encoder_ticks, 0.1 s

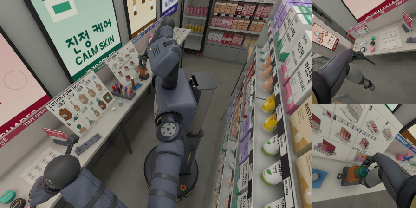R joints 20 132 -84 107 -143 5 -76, 194 -707 947, -1 1 -100, 59 -81 -1, 34, tips 14 23 124, 24 72 125, 6 72 125, -10 40 63, -21 39 57. L joints 73 76 -33 112 81 -98 29, 465 393 1184, 0 0 -100, -100 0 0, 96, tips 15 12 123, 21 -106 124, 4 -106 125, -13 -107 122, -28 -104 102. Torso joints 690. Base. Camera 143 551 1731, -3 -69 -72, -100 7 -3
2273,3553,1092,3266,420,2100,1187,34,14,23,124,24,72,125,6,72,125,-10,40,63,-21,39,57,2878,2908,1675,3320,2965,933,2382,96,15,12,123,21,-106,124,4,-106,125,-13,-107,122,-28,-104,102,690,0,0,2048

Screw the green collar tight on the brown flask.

2205,3554,1177,3310,578,2296,1296,19,17,41,120,23,61,123,6,62,122,-10,40,61,-20,39,56,2879,2907,1675,3320,2965,932,2382,96,15,12,123,21,-106,124,4,-106,125,-13,-107,122,-28,-104,102,690,0,0,2048
